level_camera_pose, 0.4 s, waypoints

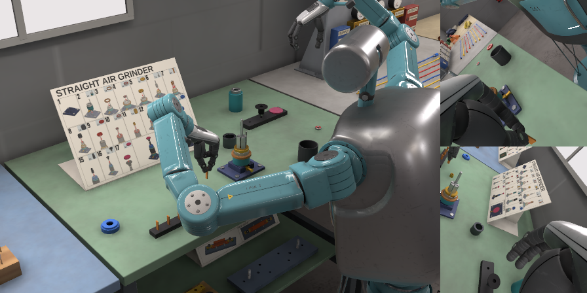R 273 569 1725, 0 100 0, -98 0 -19, 57, tips 15 11 124, 24 82 125, 6 83 125. L -45 758 1279, 2 100 1, -79 2 -61, 0, tips 15 -41 124, 17 -54 125, 7 -44 67. Base. Camera 861, -1 48 88, 100 1 0
R568642681500600500402500481057t500500500i500500500m500500500 L489690570502600501421502439000t500500500i500500500m500500500 B500500500

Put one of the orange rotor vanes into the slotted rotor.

R568642681500600501402500482057 L497679595503600502417504444000t502489496i502512495m500500496
